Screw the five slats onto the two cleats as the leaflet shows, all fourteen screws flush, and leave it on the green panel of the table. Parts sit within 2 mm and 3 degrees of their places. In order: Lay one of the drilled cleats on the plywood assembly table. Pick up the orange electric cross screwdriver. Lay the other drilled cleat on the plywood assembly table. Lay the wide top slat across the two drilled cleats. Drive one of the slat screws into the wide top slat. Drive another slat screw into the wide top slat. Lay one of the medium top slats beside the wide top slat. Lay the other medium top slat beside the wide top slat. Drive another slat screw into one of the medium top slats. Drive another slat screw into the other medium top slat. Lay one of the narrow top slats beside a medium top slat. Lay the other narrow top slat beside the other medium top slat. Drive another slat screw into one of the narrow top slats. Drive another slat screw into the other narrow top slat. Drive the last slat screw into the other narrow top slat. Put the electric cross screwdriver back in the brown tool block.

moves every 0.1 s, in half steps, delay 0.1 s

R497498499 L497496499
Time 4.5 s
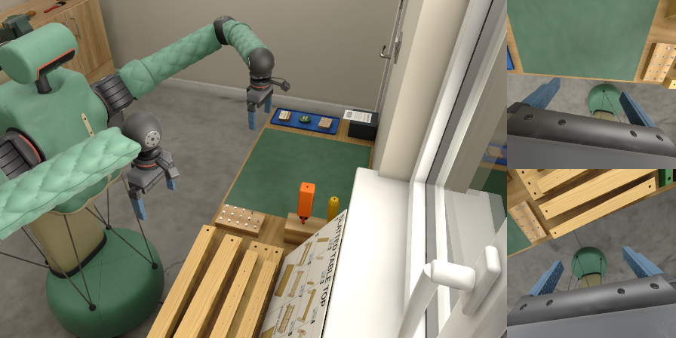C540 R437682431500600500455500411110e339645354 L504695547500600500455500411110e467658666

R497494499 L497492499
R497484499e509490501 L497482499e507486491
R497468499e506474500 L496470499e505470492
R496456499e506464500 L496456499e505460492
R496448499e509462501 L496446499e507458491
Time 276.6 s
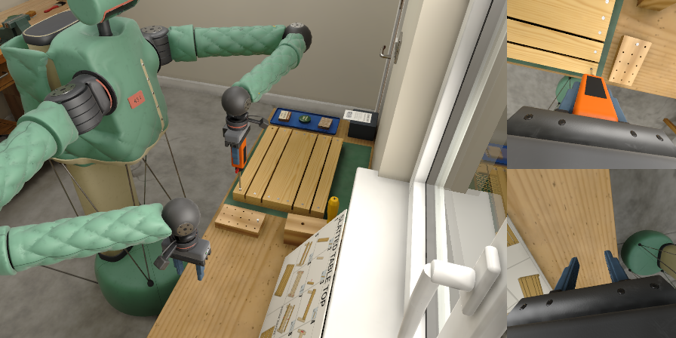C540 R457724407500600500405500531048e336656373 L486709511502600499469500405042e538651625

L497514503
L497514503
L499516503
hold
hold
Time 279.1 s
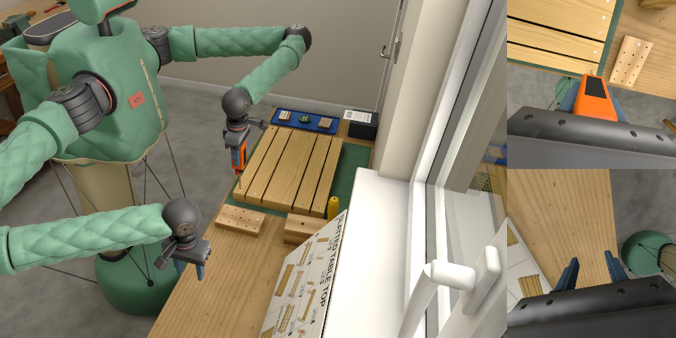C540 R457724407500600500405500531048e336656373 L486710511502600499468500405042e538652625

L499454503
L502452495
L507456482
L518470457
L528488435
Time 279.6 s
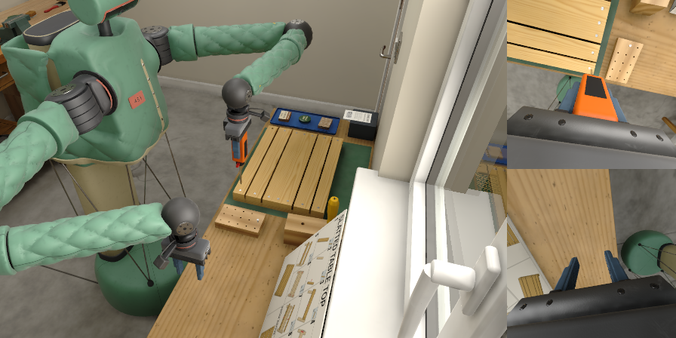C540 R457724407500600500405500531048e336656373 L488701506502600499468500405042e538647622

L535496421e499502428
L537496416e496500423
L535494417e494502424
L535498421e493504431
Re512498497 L532502429
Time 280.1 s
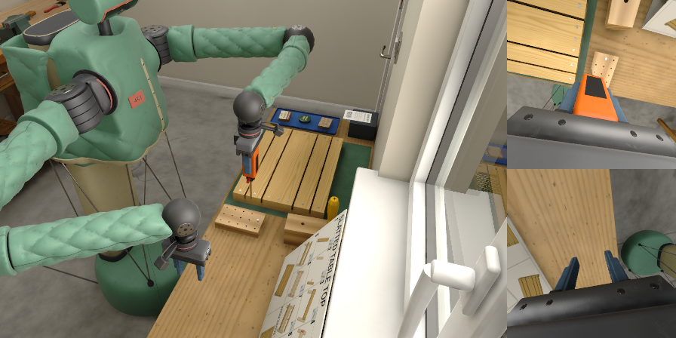C540 R457724407500600500405500531048e336655373 L497701486501600500468500405042e538646608

L526508445
L515516465
L506524484
L501514497
hold
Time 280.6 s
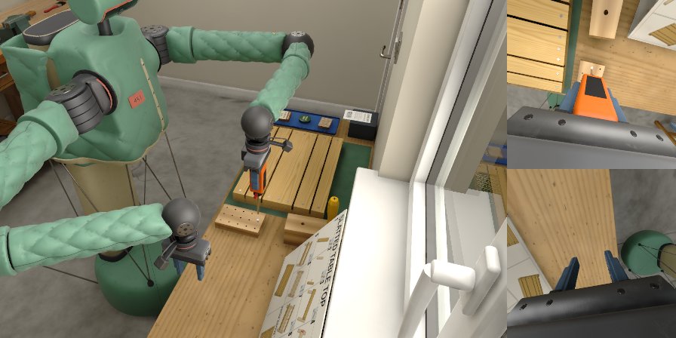C540 R457724407500600500405500531048e336655373 L502705475502600500468500405042e536648597

hold
hold
L498508501
L497520499
L498522501
